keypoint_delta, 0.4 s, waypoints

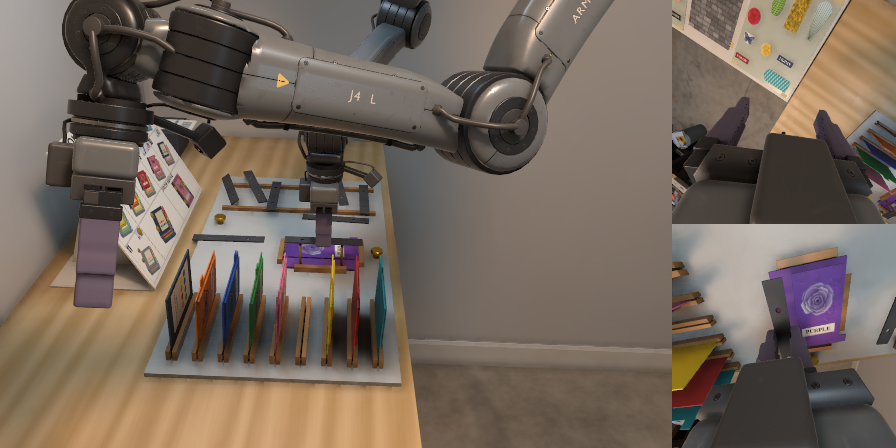R -2 598 1044, 0 100 0, 2 0 100, 21. L -201 319 472, -11 93 -36, -30 31 90, 94. Base. Camera 1496, 2 48 88, 100 -4 0

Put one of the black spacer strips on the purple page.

R497503501500500522500500480 L500500499 B500500500
